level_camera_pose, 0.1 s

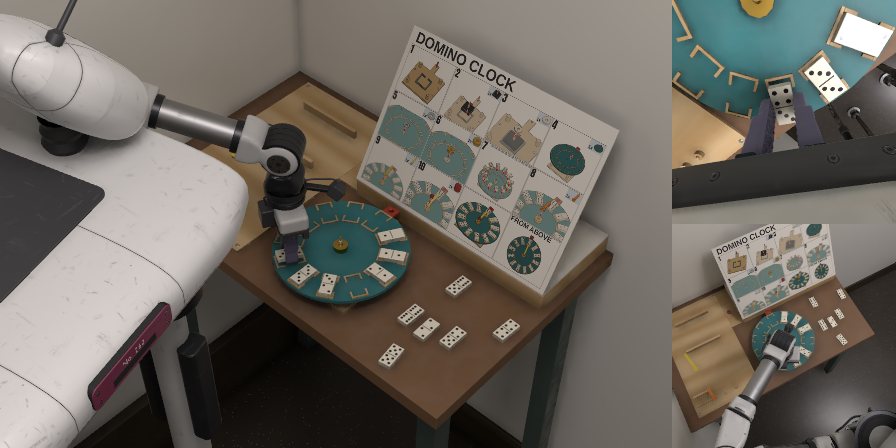R -101 1367 1318, 0 100 0, 28 0 -96, 21. Base. Camera 1422, -1 70 71, 100 2 0
R475842580500600500528500404021 B500500500

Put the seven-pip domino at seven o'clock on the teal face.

R475842580500600500527500404000
